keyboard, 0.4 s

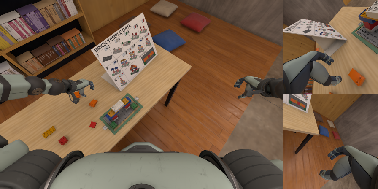R 441 484 275, -1 100 -1, 18 1 98, 44, tips 13 11 104, 20 67 105, 5 68 105, -8 34 55. L -300 604 338, -1 100 -1, -48 -1 -88, 45, tips 12 -10 104, 20 -68 106, 6 -68 105, -8 -34 55. Base. Head 0 62. Camera 1422, 0 88 47, 100 0 0

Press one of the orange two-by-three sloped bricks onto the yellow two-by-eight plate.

R> x1 L> a40 f11 w7 e17
